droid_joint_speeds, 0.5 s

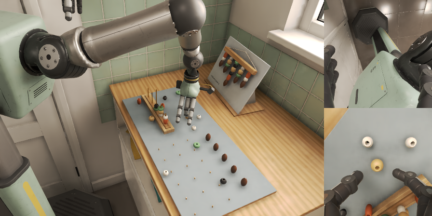R joints -28 117 -3 107 -54 14 -67, 401 -531 62, -4 -1 -100, -100 -7 4, 47, tips 0 -33 145, 23 101 130, 0 31 146, -23 102 129. L joints 162 -11 -95 82 -65 85 -127, 227 -169 481, -22 3 -98, -82 -55 16, 126, tips 0 76 145, 23 -74 147, 0 -74 147, -23 -74 147. Torso joints 754. Camera -411 -705 728, 73 27 -63, 35 -94 1

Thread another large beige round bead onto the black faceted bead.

[-0.17, -0.02, 0.06, -0.05, 0.08, -0.05, -0.01, 0.72, 0.000, 0.013, 0.000, 0.000, -0.003, 0.003, 0.000, -0.012, 0.000, 0.000, 0.000, 0.000, 0.00, 0.00, -0.01, 0.00, 0.00, 0.00, 0.00, 0.00, 0.000, 0.000, 0.000, 0.000, 0.000, 0.000, 0.000, 0.000, 0.000, 0.000, 0.000, 0.000, 0.000]
